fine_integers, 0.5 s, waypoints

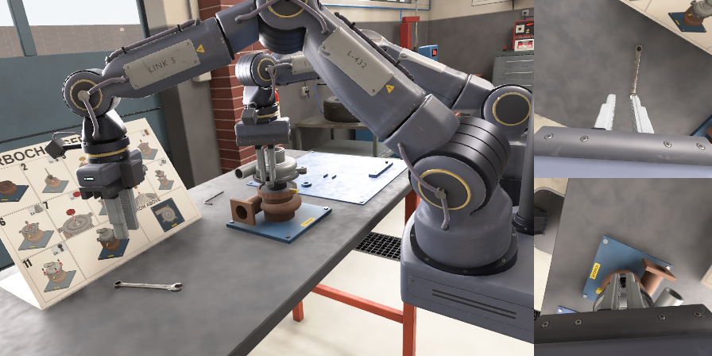R 450 166 137, -1 0 -100, 88 48 0, 8. L 509 481 138, 0 -1 -100, 43 -90 1, 22. Base. Camera -55 775 394, 61 -73 -32, -78 -61 -10
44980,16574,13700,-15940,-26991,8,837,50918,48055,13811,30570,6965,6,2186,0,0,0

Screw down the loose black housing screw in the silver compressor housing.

45829,16477,13706,-28088,-13979,46,664,50915,48043,13818,30578,6967,11,2186,-4,-14,0
